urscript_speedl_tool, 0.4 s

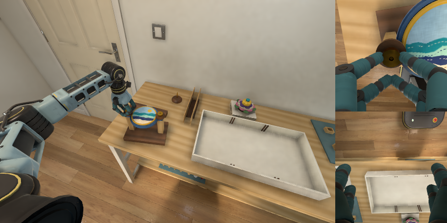R 425 310 35, 0 100 0, -94 0 34, 112, tips 19 -66 131, 19 66 131, -19 66 131, -19 -66 131. L -207 502 483, 0 100 0, 96 0 -28, 19, tips 20 18 130, 19 -18 131, -19 -5 126, -19 5 126. Base. Head 20 46. Camera 680, 0 72 70, 100 0 0

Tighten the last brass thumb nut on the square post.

speedl(in_tool([0.000, 0.000, 0.000, 0.00, 0.00, 0.00]), a=5) # right
rq_move(0) # right
set_thumb([0.000, 0.000, 0.000]) # right
set_index([0.000, 0.000, 0.000]) # right
set_middle([0.000, 0.000, 0.000]) # right
set_ring([0.000, 0.000, 0.000]) # right
speedl(in_tool([0.000, -0.010, -0.002, 0.00, -0.02, 0.56]), a=5) # left
rq_move(245) # left
set_thumb([0.000, 0.000, 0.000]) # left
set_index([0.003, 0.003, -0.003]) # left
set_middle([0.000, 0.000, 0.000]) # left
set_ring([0.000, 0.000, 0.000]) # left
set_base([0.000, 0.000, 0.000])
set_head([0.00, 0.00])
